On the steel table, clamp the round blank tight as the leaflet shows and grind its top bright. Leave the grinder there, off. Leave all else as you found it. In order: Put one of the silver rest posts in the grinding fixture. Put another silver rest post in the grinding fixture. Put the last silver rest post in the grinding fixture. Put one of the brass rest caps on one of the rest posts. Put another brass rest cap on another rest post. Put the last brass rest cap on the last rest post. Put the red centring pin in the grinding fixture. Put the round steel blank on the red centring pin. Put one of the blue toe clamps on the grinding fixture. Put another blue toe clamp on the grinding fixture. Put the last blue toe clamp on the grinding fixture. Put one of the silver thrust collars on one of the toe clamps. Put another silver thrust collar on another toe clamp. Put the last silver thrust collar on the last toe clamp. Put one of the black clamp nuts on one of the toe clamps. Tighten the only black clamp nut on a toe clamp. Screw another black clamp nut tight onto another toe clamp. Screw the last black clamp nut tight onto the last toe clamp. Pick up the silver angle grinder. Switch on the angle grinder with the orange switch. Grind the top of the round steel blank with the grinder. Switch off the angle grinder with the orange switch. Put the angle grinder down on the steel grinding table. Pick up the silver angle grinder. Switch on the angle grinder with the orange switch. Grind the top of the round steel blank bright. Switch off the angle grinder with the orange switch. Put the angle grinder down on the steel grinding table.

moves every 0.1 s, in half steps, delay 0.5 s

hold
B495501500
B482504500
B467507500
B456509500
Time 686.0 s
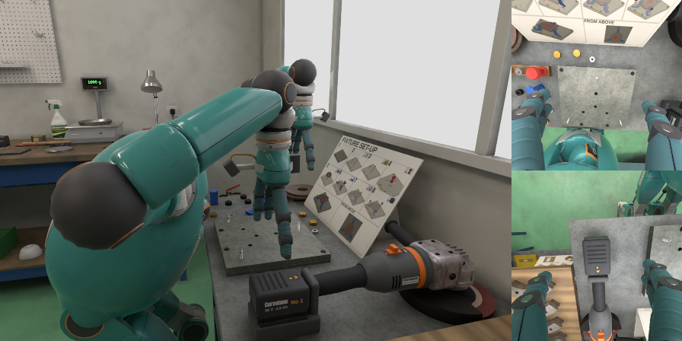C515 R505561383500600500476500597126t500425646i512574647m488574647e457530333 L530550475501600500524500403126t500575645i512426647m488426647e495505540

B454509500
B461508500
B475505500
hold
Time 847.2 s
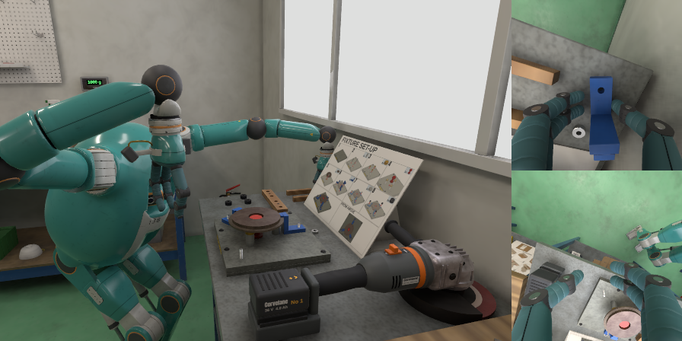C515 R456558403500600500435500576037t500472645i512527646m488527646e392528378 L571608578503600500587497549037t500530645i512475646m488475646e496545594

Li500504500m500505500
Li500504500m500505500
Li500504500m500505500
Li500504501m500505500
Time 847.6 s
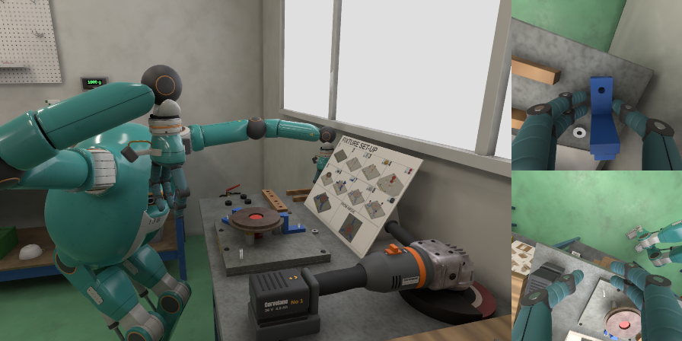C515 R456558403500600500435500576037t500472645i512527646m488527646e392528378 L571608578503600500587497549033t500530646i512478646m488480647e496545594

L501504501i500504501m500499500
Li500504501m500499500
L501506501t500494499i500503499m500504499
Lt500484496i500510496m500513496
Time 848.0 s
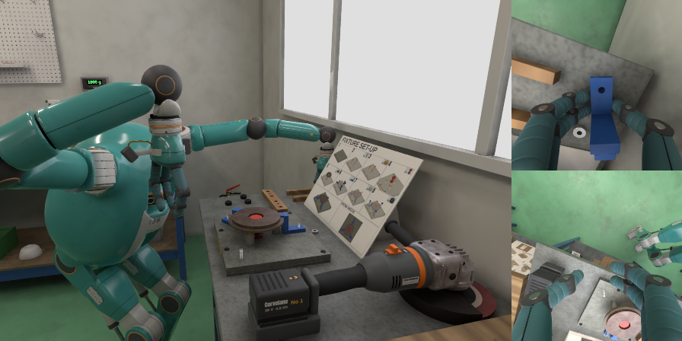C515 R456558403500600500435500576037t500472645i512527646m488527646e392528378 L571608578503600500587497549029t500530646i512483646m488485647e496545594

Lt500475491i500517492m500519492
Lt500473490i500519492m500520491
Lt500473490i500519492m500521491
hold
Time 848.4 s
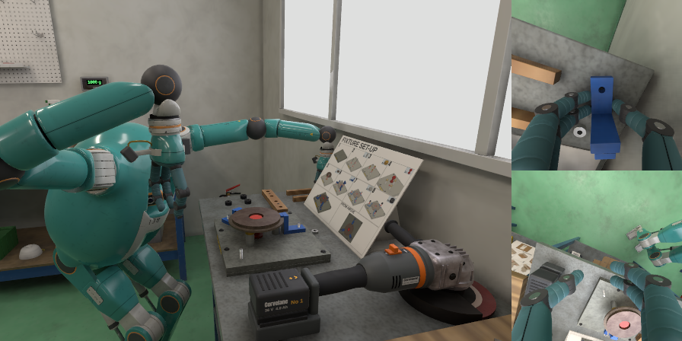C515 R456558403500600500435500576037t500472645i512527646m488527646e392528378 L571608578503600500587497550028t500530646i512485647m488486647e496545594

Li500519492
hold
hold
L501496501
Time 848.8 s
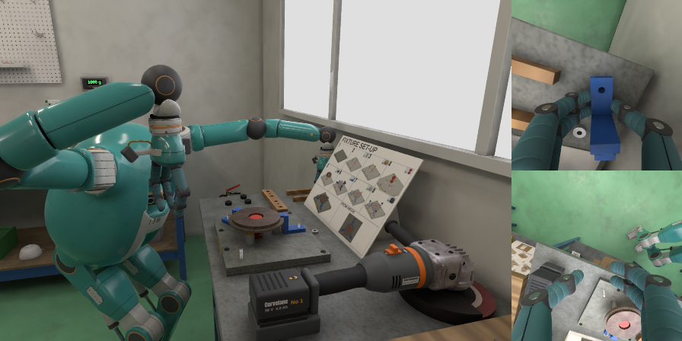C515 R456558403500600500435500576037t500472645i512527646m488527646e392528378 L571608578503600500587497549024t500528645i512486646m488487646e496545594

L500486500500502500500
L493464496500508500500
L483440485500516500500
L467422474501530499500
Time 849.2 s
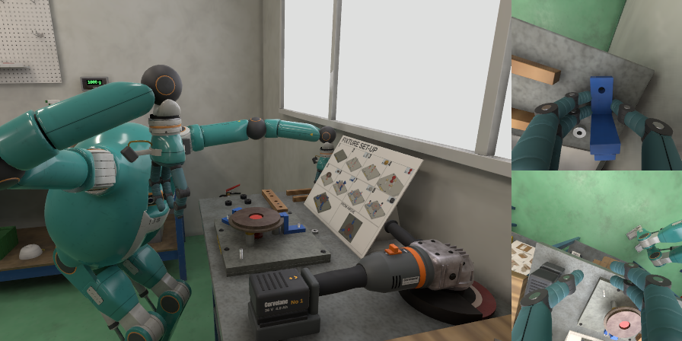C515 R456558403500600500435500576037t500472645i512527646m488527646e392528378 L571608578503600500587497549024t500528645i512486646m488487646e496545594

L453414462501544499500
L445410456500550500500
L442408450499554501500e475450521
L441408449499556501500
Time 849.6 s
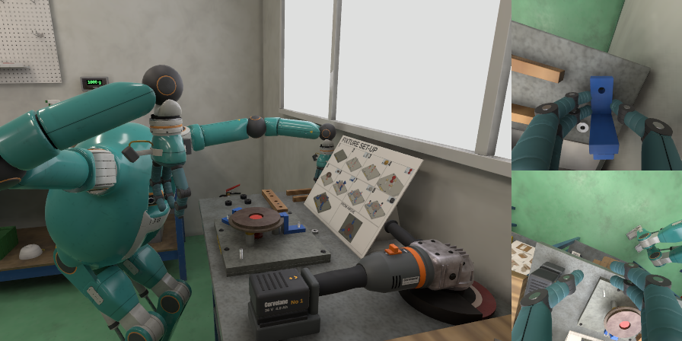C515 R456558403500600500435500576037t500472645i512527646m488527646e392528378 L570603577503600500589497546024t500528645i512486646m488487647e496543594

L441410449500556500500
L442412450500556500500
L441416449499556501500
L438434438500560503500
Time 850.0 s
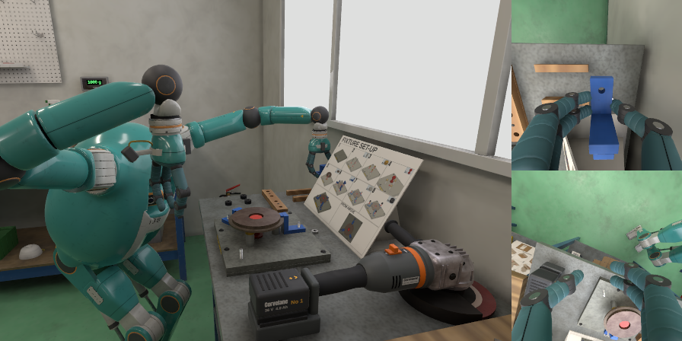C515 R456558403500600500435500576037t500472645i512527646m488527646e392528378 L560585569504600500599496514024t500528645i512486646m488487647e491533601

L435456426501564501500
L434476416500568500500
L433492409499570501500e506488472
L432498408499572501500e511490465
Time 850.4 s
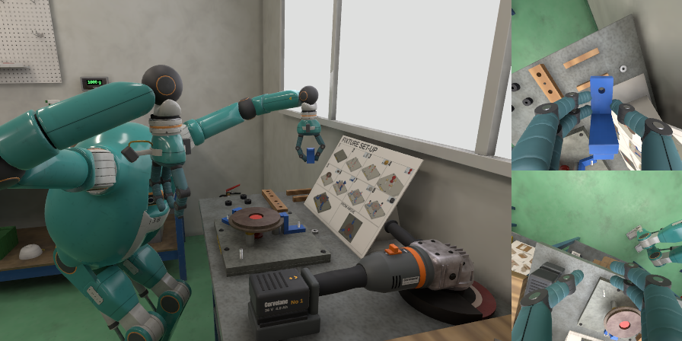C515 R456558403500600500435500576037t500472645i512527646m488527646e392527378 L545564556503600498594496467024t500527645i512486646m488487647e487523603

L432498405499572501500e514492457
L432498405499572501500
L433498406500572500500
L433498406500572500500
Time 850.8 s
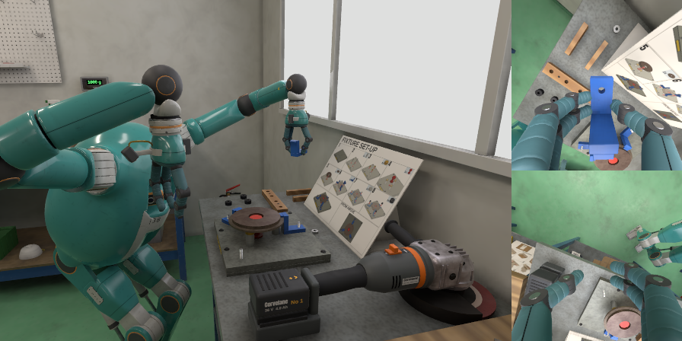C515 R456558403500600500435500576037t500472645i512527646m488527646e392527378 L533558541502600497571497429024t500527645i512486646m488487647e488520599

L432498405499572501500
L437498402499572501500t500474490m500522489e509496417
L443498399499572501500e504494408
L449498397499572501500e500500401
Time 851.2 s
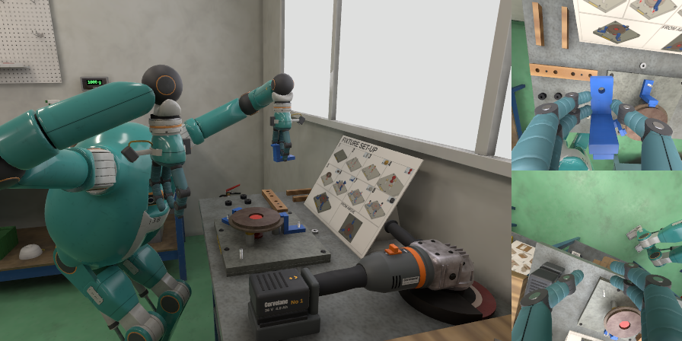C515 R456558403500600500435500576037t500472645i512527646m488527646e392527378 L516558517500600497516497401024t500527645i512486646m488487647e491518586

L450498395499572501500e493502397
L450500395500572500500
L452498394499572499500
L452502397497570500500
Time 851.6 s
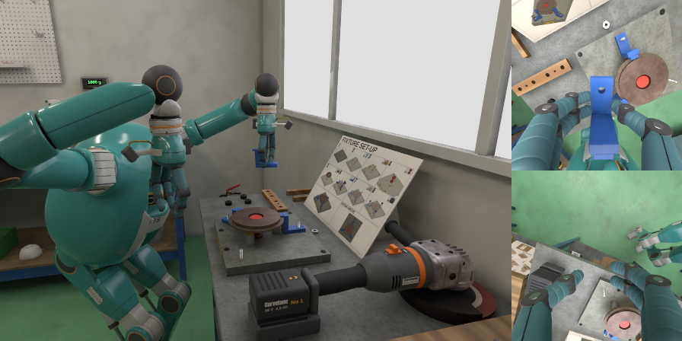C515 R456558403500600500435500576037t500472645i512527646m488527646e392527378 L502558495498600498462497408024t500528645i512486646m488487647e494517568

L457508403499568501500
L472526419500560500500
L486546436499550499500
L501564452497540500500
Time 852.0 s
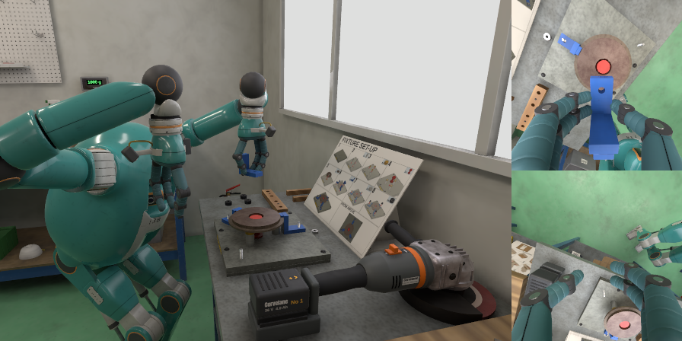C515 R456558403500600500435500576037t500472645i512527646m488527646e392527378 L492558472497600500419497442024t500528645i512486646m488487647e490518544

L510572461497536500500
L511576462500534500500
L509576463500534500500
L508574465499532499500
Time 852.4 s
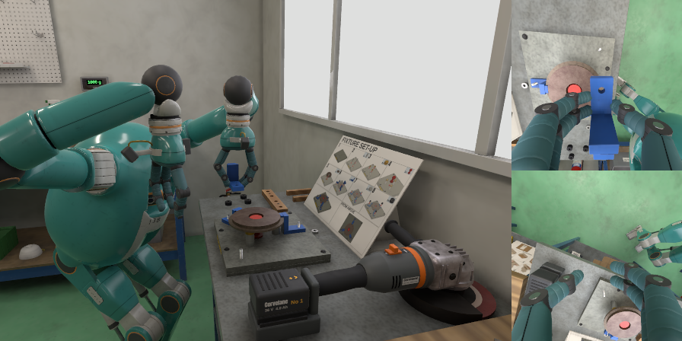C515 R456558403500600500435500576037t500472645i512527646m488527646e392527378 L485564454497600501401497483024t500528645i512486646m488487647e483523525

L509568469499530499500
L508548476500524500500
L503526483500516500500
L503514492
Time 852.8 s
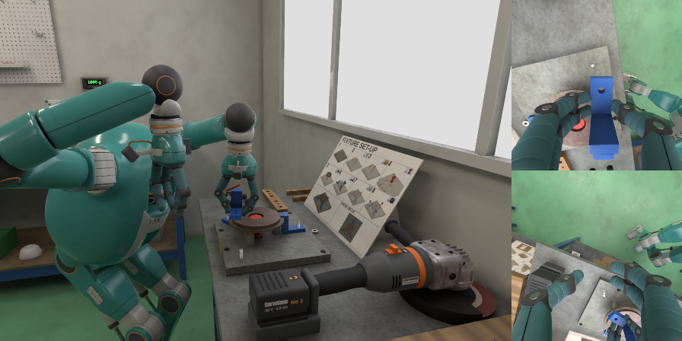C515 R456558403500600500435500576037t500472645i512527646m488527646e392527378 L487581445497600502401496510024t500528645i512486646m488487647e481533517

L501506499
hold
hold
hold
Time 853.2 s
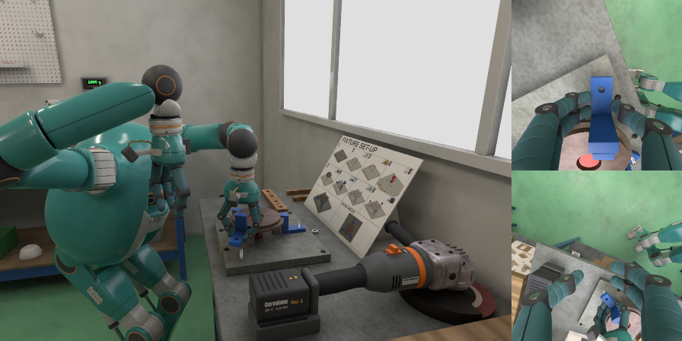C515 R456558403500600500435500576037t500472645i512527646m488527646e392527378 L489592440497600503404497527024t500528645i512486646m488487647e478539512

L503498500497502500500
L506498500494502500500
L507496502493504498500
L507496502493506498500
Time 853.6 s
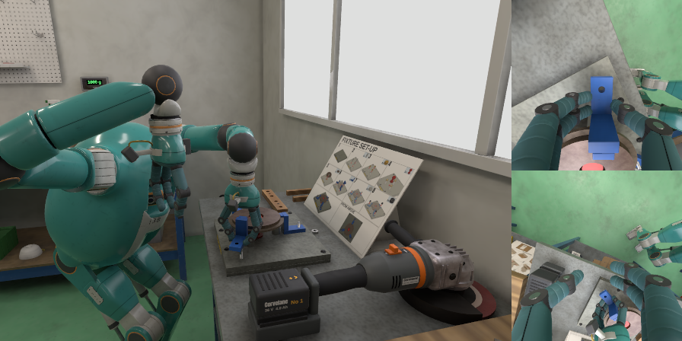C515 R456558403500600500435500576037t500472645i512527646m488527646e392527378 L489593439498600503404497528024t500528645i512486646m488487647e477540511

L507494502493506498500
L506494500493504498500
hold
L501500499500500500500
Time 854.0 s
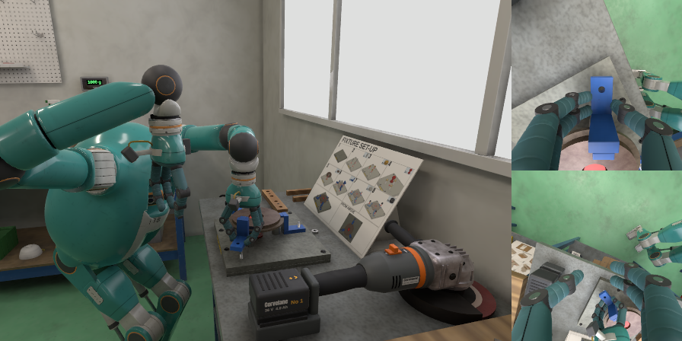C515 R456558403500600500435500576037t500472645i512527646m488527646e392527378 L490593439498600500405498530024t500528645i512486646m488487647e478540512

hold
L500500500
hold
hold
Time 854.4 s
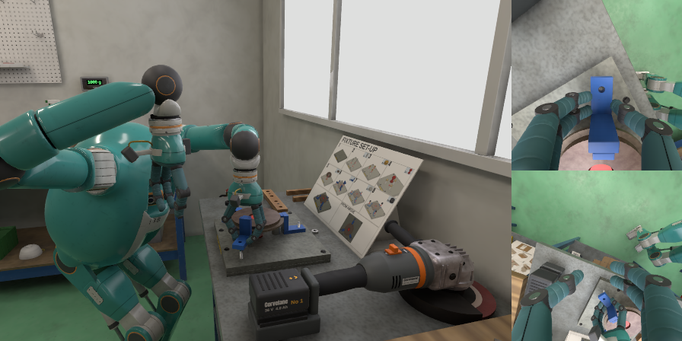C515 R456558403500600500435500576037t500472645i512527646m488527646e392527378 L491593439499600495406501533024t500528645i512486646m488487647e482540516

hold
L500498503
L500498506
L501498507
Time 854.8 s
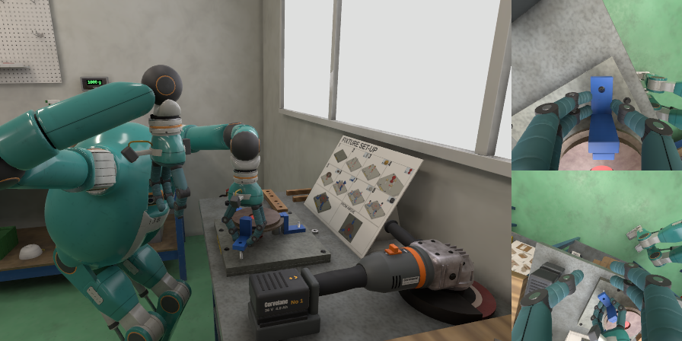C515 R456558403500600500435500576037t500472645i512527646m488527646e392527378 L492593439499600495406501533024t500528645i512486646m488487647e481540516

L501498507
L500504506
L500512503
L500518500
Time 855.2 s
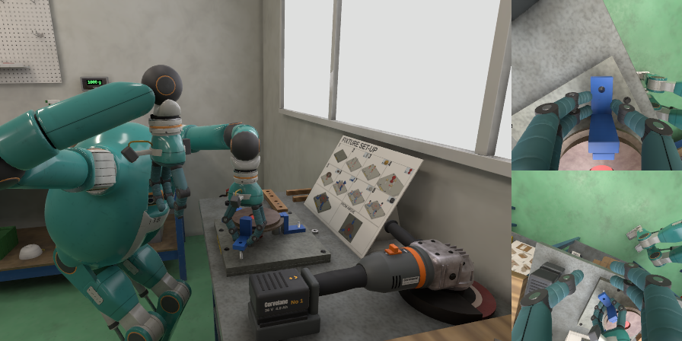C515 R456558403500600500435500576037t500472645i512527646m488527646e392527378 L492593440499600495406501533024t500528645i512486646m488487647e482540516

L500520500
L499522501501500499500
L499524501
L501524501
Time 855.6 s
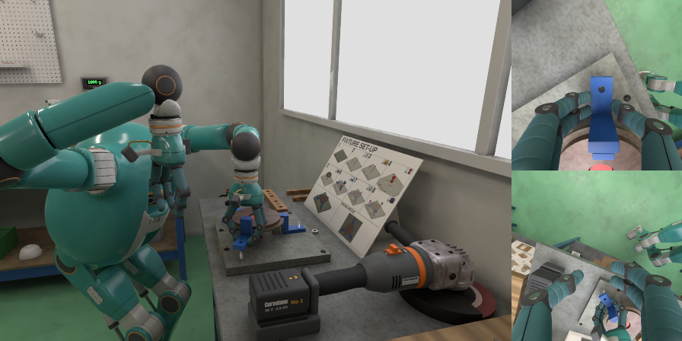C515 R456558403500600500435500576037t500472645i512527646m488527646e392527378 L492594441499600495406501533024t500528645i512486646m488487647e483541517

L501518501
hold
hold
hold
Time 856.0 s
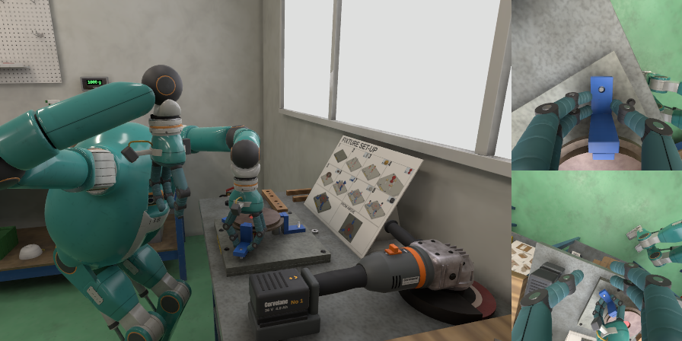C515 R456558403500600500435500576037t500472645i512527646m488527646e392527378 L492599441500600496406501533024t500528645i512486646m488487647e483543517

L499506501t500487496i500510496m500512495
Lt500499500i500501500m500501500
Lt500501500i500499500m500499500
Lt500502500i500497500m500497500
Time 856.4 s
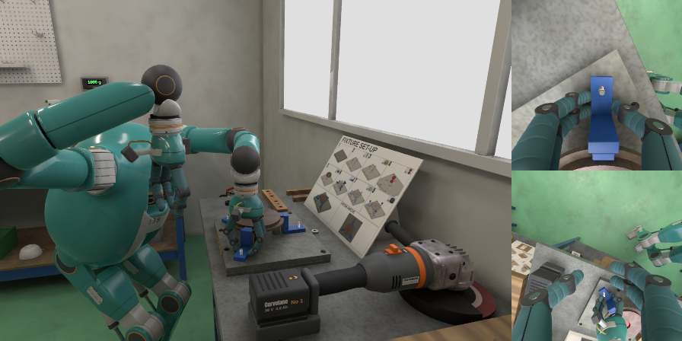C515 R456558403500600500435500576037t500472645i512527646m488527646e392527378 L492602441500600495406501533024t500528645i512486646m488487647e484545517

Lt500503500i500496500m500496500
Lt500505500i500490500m500490500
Lt500506500i500490500m500484500
Lt500506500m500484500
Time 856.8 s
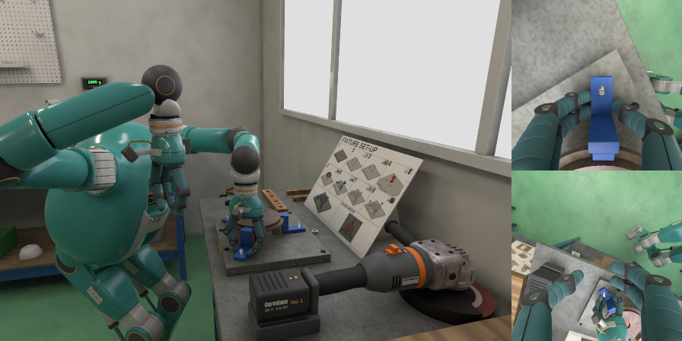C515 R456558403500600500435500576037t500472645i512527646m488527646e392527378 L492602441500600495406502533026t500529646i512485646m488487647e484545517

L500504500t500505500m500486500
Lt500499500m500494500
Lt500496500m500501500
L500504500m500504501
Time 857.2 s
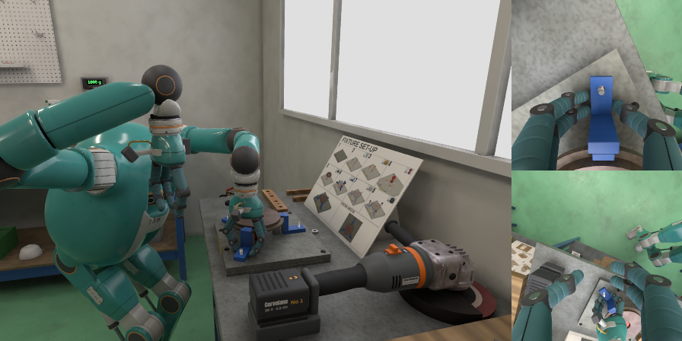C515 R456558403500600500435500576037t500472645i512527646m488527646e392527378 L492602441500600496406501533037t500532645i512477646m488479646e484545517

Lt500495500
Lt500495500
Li500503500m500502500
Lt500491498i500508499m500507499
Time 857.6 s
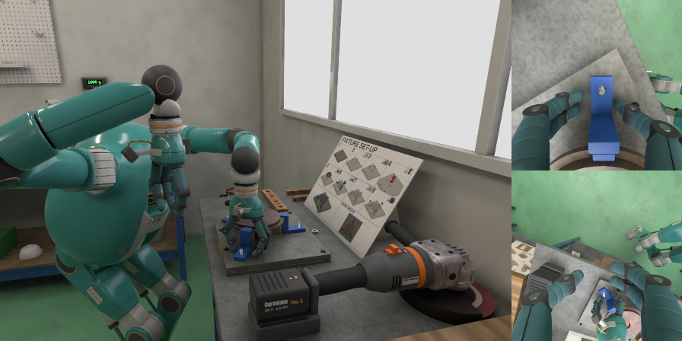C515 R456558403500600500435500576037t500472645i512527646m488527646e392527378 L492602441500600496406501533046t500535645i512473646m488469646e484545517

Lt500485496i500512497m500512497
Lt500488497m500510498
L501496499i500506499
L501484499t500500501i500501501m500500501
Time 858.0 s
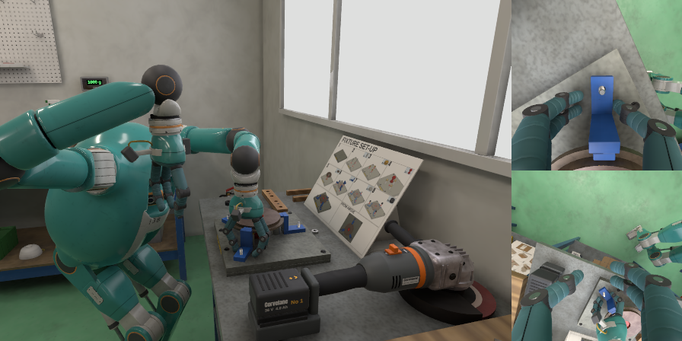C515 R456558403500600500435500576037t500472645i512527646m488527646e392527378 L492602441500600496406502533041t500530645i512473646m488471646e484545517

L500464500t500504502i500497502m500497502
L500446500
L500440500t500504501i500492501m500495501
L500440500
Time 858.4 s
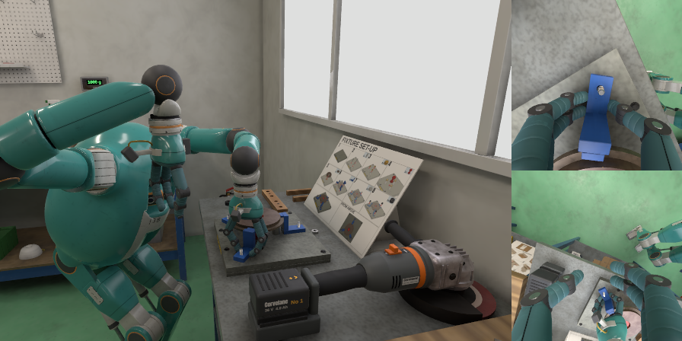C515 R456558403500600500435500576037t500472645i512527646m488527646e392527378 L492602441500600496406501533026t500523644i512481645m488478645e484545517

L500446500
L500458500
L500476500
hold
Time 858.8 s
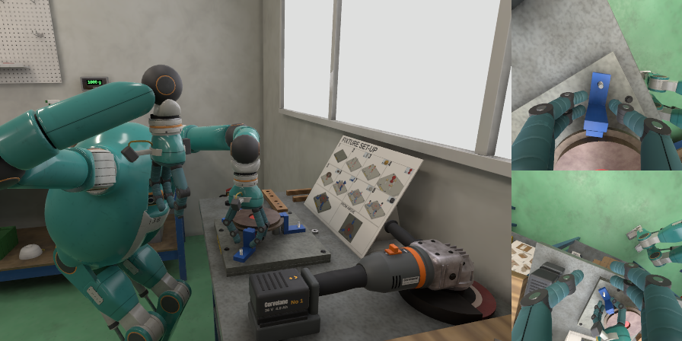C515 R456558403500600500435500576037t500472645i512527646m488527646e392527378 L492594441500600496406501533032t500526646i512479647m488476647e483541517

hold
L500500500
hold
Lt500503501i500498501m500498501
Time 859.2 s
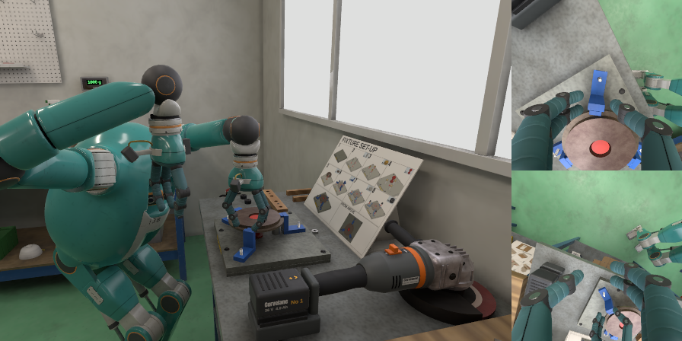C515 R456558403500600500435500576037t500472645i512527646m488527646e392527378 L492583441500600496406501533038t500528646i512473647m488473647e481535516

Lt500514504i500486503m500487503
Lt500530504i500474503m500475503
Lt500536501i500461500m500461500
Lt500531497i500465497m500465497
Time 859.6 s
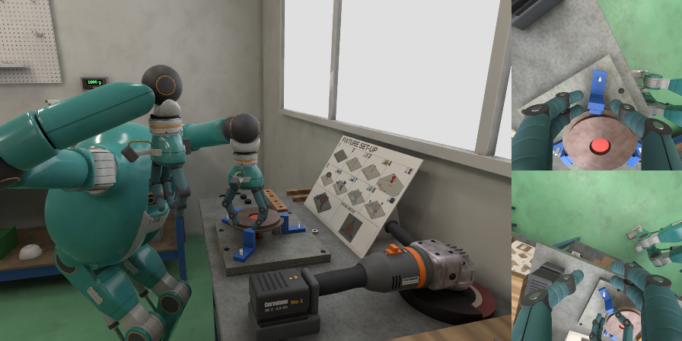C515 R456558403500600500435500576037t500472645i512527646m488527646e392527378 L492583441500600496406501533038t500528646i512473647m488473647e481535516

Lm500477496
Lt500512496
hold
Li500499499
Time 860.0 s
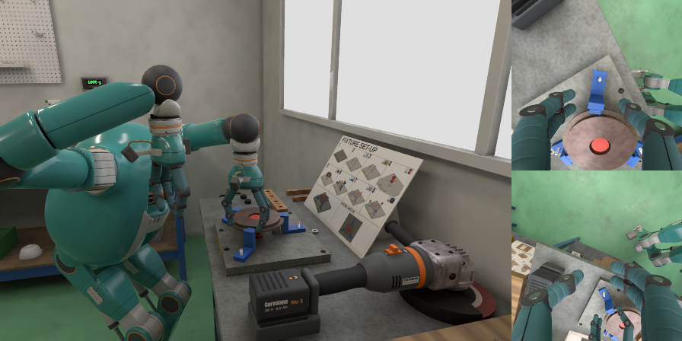C515 R456558403500600500435500576037t500472645i512527646m488527646e392527378 L492582441500600496406501533088t500554650i512449651m488449651e481535516

L507498504500494500500t500492500i500508500m500508500
L517492515500480500500t500487500i500512499m500511499
L536486529501460501500t500488500i500511499m500511499
L558484547501438501500t500491499i500510499m500510499
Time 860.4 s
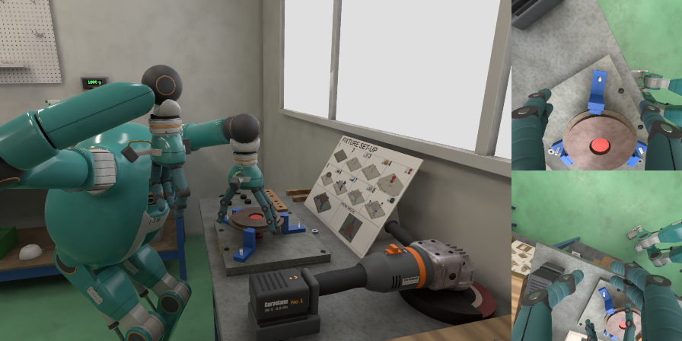C515 R456558403500600500435500576037t500472645i512527646m488527646e392527378 L492583441500600496406501533126t500573646i512427647m488427647e481535516

L573486560501422501500t500493500i500511500m500512500
L580492564503412500500t500494500i500512500m500513500
L582496566503410500500t500494500i500512500m500513500
L583498567501410501500t500494500i500512496m500512495
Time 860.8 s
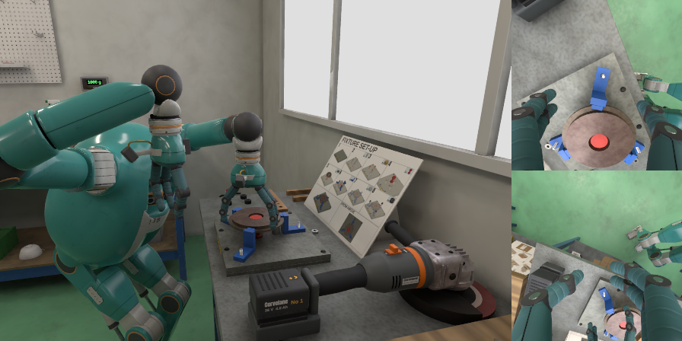C515 R456558403500600500435500576037t500472645i512527646m488527646e392527378 L494581443500600496403501523112t500565646i512436647m488436647e482534518

L586500567501408501500t500493500i500512491m500512490
L585502566501408501500t500492500i500513485m500513485
L578508561501414501500t500491497i500511488m500511489
L568522554501422501500t500490493i500511493m500510494
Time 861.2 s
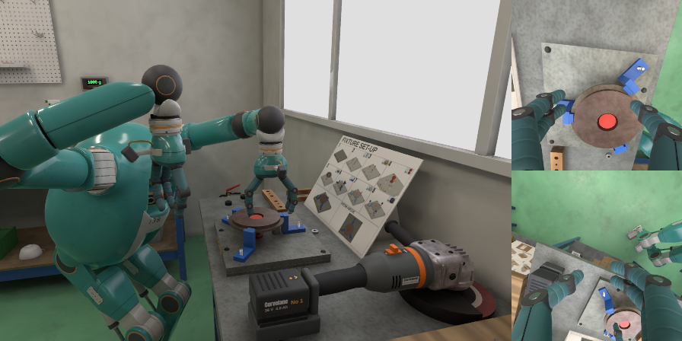C515 R456558403500600500435500576037t500472645i512527646m488527646e392527378 L510579456502600497407501463090t500557646i512449647m488450646e488532527

L555542544501432501500t500490490i500505498m500503498
L542562532501442501500t500487486i500504499m500505499
L532574525500450500500t500489490i500504499e512528516
L526574522500456500500t500492494e511532514
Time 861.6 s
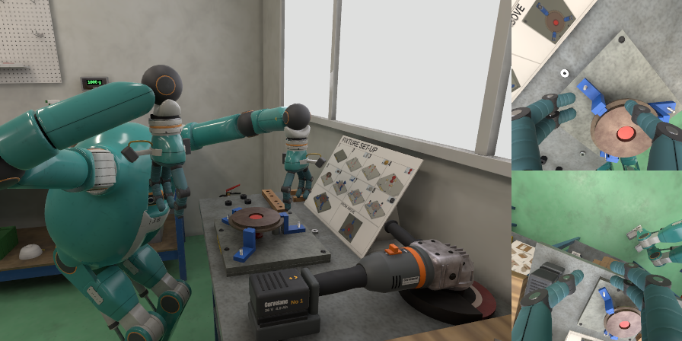C515 R456558403500600500435500576037t500472645i512527646m488527646e392527378 L529579471501600499452500412065t500548646i512466635m488467634e492532535

L521560519500466500500t500494499i500502500e510530507
L514540512500478500500t500504504i500502500m500502500
L508520506500486500500t500497500i500501500m500501500
L504510502i500500501
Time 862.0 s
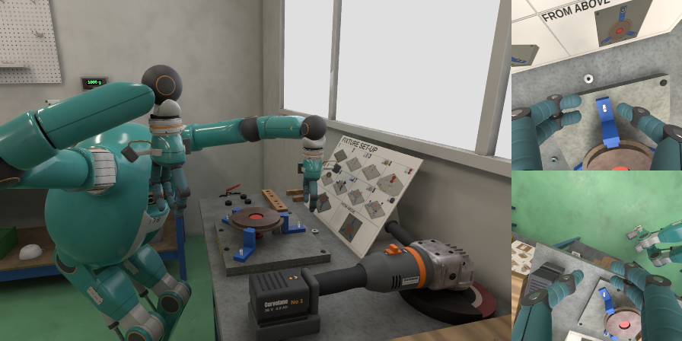C515 R456558403500600500435500576037t500472645i512527646m488527646e392527378 L540590480500600500499500400042t500533633i512473631m488474631e494537539

Li500499500
L500502500
hold
hold
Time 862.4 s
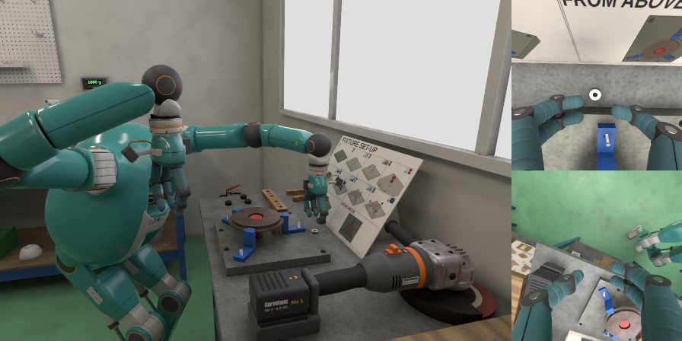C515 R456558403500600500435500576037t500472645i512527646m488527646e392527378 L544601484500600500522500402036t500529632i512476630m488476631e496543541

hold
L497512500
L496524501
L497538503
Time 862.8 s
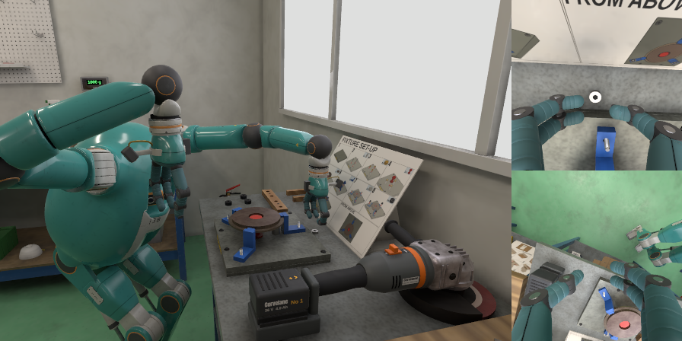C515 R456558403500600500435500576037t500472645i512527646m488527646e392527378 L544602484500600500524500403032t500525630i512476631m488476631e496544541

L500546503
L499538501
L500524500
L500510500
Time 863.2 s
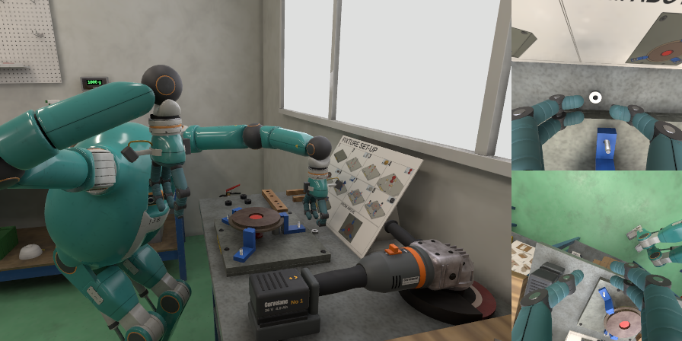C515 R456558403500600500435500576037t500472645i512527646m488527646e392527378 L544605484500600500523500403032t500525629i512476631m488476631e497545541

hold
hold
Lt500497500i500504500m500504500
Lt500496500m500505500
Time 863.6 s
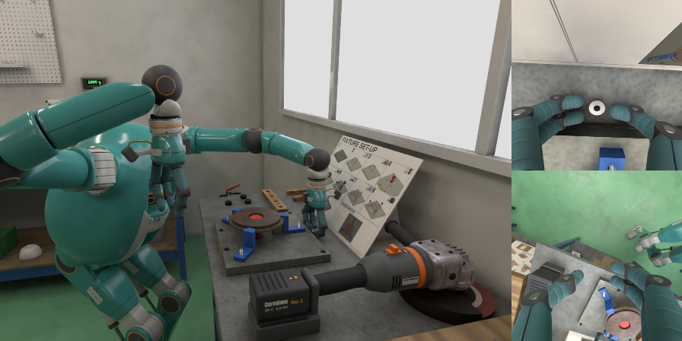C515 R456558403500600500435500576037t500472645i512527646m488527646e392527378 L543612484500600500523500403032t500525629i512476631m488476631e497549542

Li500505500
Lt500497500i500504500m500505500
Lt500497500i500504500m500505500
Li500504500
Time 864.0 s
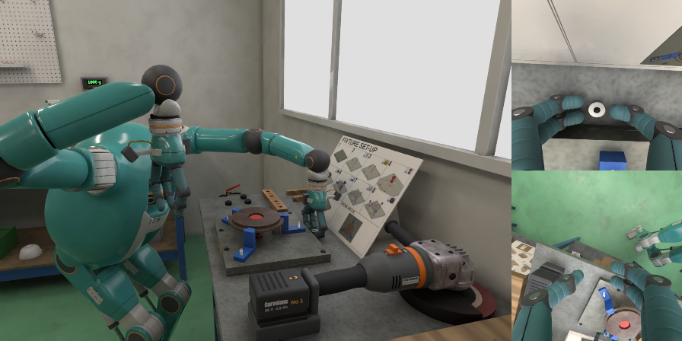C515 R456558403500600500435500576037t500472645i512527646m488527646e392527378 L543613484500600500523500403031t500525629i512476630m488476630e497549542

Lt500497500i500504500m500505500
Lt500497500i500504500m500504500
Lt500496500i500504500m500504500
Lt500501500i500499500m500500501
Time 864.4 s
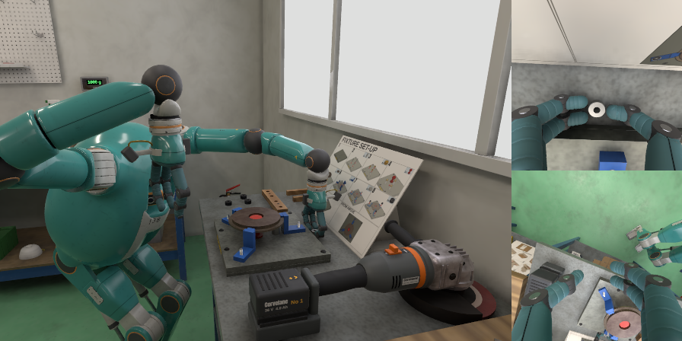C515 R456558403500600500435500576037t500472645i512527646m488527646e392527378 L543613484500600500523500403021t500520629i512482630m488483630e497549542

Lt500499499i500501499m500501499
Lt500498498i500502499m500502498
Lt500496498i500503499
Lt500497499m500502499
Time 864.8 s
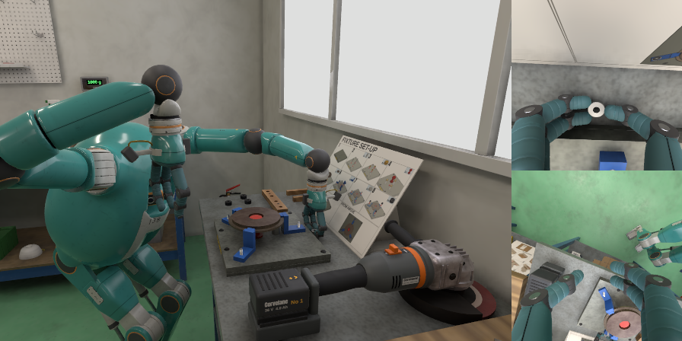C515 R456558403500600500435500576037t500472645i512527646m488527646e392527378 L543613484500600500523500403015t500518629i512485630m488487630e497549542

Li500502500
hold
hold
L500496500t500496499i500504499m500504499
